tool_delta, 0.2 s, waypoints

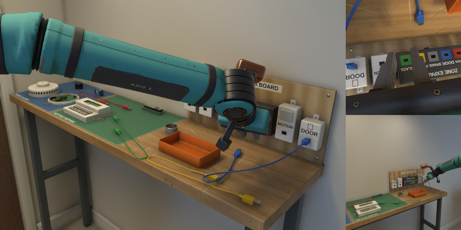R 205 352 790, 36 68 64, -88 1 48, 23. Camera 447, 0 36 93, 100 -1 0

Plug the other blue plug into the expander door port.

R523537519493501496500
